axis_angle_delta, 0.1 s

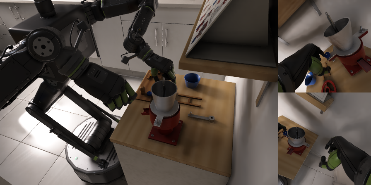R 466 -286 324, 0 18 -98, 100 0 0, 16, tips 17 25 106, 17 68 108, 6 44 74, -10 40 66, -22 39 60. L 524 -12 165, 27 -7 -96, -95 14 -28, 27, tips 15 -17 124, 14 -76 125, 7 -44 74, -10 -40 66, -21 -39 59. Base. Camera 686 -589 686, -33 66 -68, 92 37 -10

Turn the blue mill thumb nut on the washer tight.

right position: 0.0 0.0 -0.1; gripper: 1.6; thumb: 0.0 0.0 0.0; index: 0.0 0.0 0.0; middle: 0.0 0.0 0.0; ring: 0.0 0.0 0.0; little: 0.0 0.0 0.0
left position: 0.1 -1.5 0.0; rotation: -0.32 0.17 -0.93 0.6; gripper: 2.8; thumb: 0.0 0.1 0.0; index: 0.1 0.0 0.0; middle: 0.0 0.0 0.0; ring: 0.0 0.0 0.0; little: 0.0 0.0 0.0
base: 0.0 0.0 0.0
